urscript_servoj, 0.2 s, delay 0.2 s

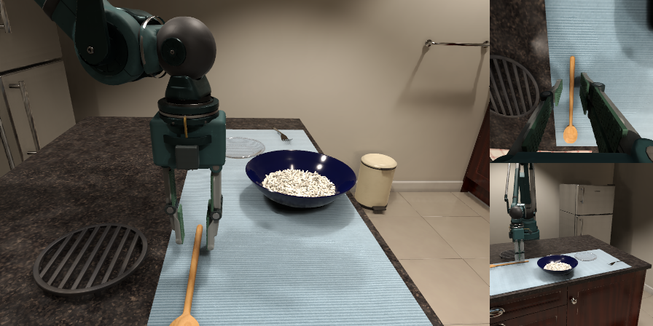R joints 63 30 134 0 90 73, 394 -699 48, 0 0 -100, 70 -71 0, 42. Torso joints 189. Camera 96 -1080 394, 68 61 -41, 67 -74 2
servoj([1.0914, 0.5258, 2.3470, 0.0022, 1.5689, 1.2746])
rq_move(190)
set_torso([0.189])

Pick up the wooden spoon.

servoj([1.0900, 0.5358, 2.3570, 0.0024, 1.5688, 1.2763])
rq_move(199)
